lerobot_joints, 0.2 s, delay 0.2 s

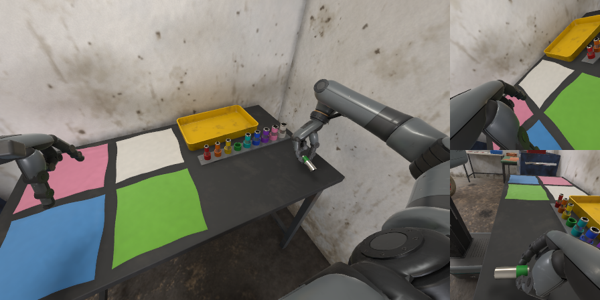R joints 27 83 -24 78 121 -102 -54, 430 -476 858, -51 4 -86, 36 92 -17, 4, tips 15 33 123, 25 63 124, 6 45 64, -13 42 57. L joints 88 101 -69 125 -89 64 -141, 471 192 1023, 0 0 -100, -99 17 0, 71, tips 17 13 122, 29 -105 124, 6 -44 75, -13 -40 67. Torso joints 550. Base. Camera 127 -32 1311, 68 -28 -68, -38 -92 0
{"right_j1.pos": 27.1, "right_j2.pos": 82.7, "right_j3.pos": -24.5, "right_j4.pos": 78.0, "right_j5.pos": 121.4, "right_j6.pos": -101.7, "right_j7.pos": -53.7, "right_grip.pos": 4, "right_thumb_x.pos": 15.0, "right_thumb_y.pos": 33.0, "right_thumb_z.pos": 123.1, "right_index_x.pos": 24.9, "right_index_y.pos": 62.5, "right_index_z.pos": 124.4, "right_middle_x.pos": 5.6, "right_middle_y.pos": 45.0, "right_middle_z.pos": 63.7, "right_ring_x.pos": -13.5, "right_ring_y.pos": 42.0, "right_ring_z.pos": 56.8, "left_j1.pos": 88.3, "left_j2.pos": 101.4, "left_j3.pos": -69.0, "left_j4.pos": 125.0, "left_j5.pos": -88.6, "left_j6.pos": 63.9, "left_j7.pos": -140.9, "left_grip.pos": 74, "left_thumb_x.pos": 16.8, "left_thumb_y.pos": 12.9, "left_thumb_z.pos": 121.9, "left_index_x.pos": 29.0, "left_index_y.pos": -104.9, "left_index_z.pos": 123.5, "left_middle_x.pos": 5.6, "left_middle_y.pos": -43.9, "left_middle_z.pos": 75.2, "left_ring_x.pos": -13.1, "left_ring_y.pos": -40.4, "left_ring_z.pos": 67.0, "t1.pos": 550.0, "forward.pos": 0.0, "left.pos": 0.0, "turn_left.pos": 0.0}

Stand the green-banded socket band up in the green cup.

{"right_j1.pos": 17.9, "right_j2.pos": 94.5, "right_j3.pos": -21.0, "right_j4.pos": 94.9, "right_j5.pos": 123.2, "right_j6.pos": -80.4, "right_j7.pos": -45.6, "right_grip.pos": 0, "right_thumb_x.pos": 20.6, "right_thumb_y.pos": 53.1, "right_thumb_z.pos": 116.1, "right_index_x.pos": 23.9, "right_index_y.pos": 42.8, "right_index_z.pos": 116.6, "right_middle_x.pos": 5.6, "right_middle_y.pos": 45.0, "right_middle_z.pos": 63.6, "right_ring_x.pos": -13.2, "right_ring_y.pos": 41.3, "right_ring_z.pos": 57.2, "left_j1.pos": 88.2, "left_j2.pos": 101.5, "left_j3.pos": -69.0, "left_j4.pos": 125.1, "left_j5.pos": -88.7, "left_j6.pos": 63.8, "left_j7.pos": -140.8, "left_grip.pos": 74, "left_thumb_x.pos": 16.8, "left_thumb_y.pos": 12.6, "left_thumb_z.pos": 122.0, "left_index_x.pos": 29.1, "left_index_y.pos": -105.0, "left_index_z.pos": 123.5, "left_middle_x.pos": 5.6, "left_middle_y.pos": -44.3, "left_middle_z.pos": 75.4, "left_ring_x.pos": -12.9, "left_ring_y.pos": -39.6, "left_ring_z.pos": 67.1, "t1.pos": 550.7, "forward.pos": 0.0, "left.pos": 0.0, "turn_left.pos": 0.0}
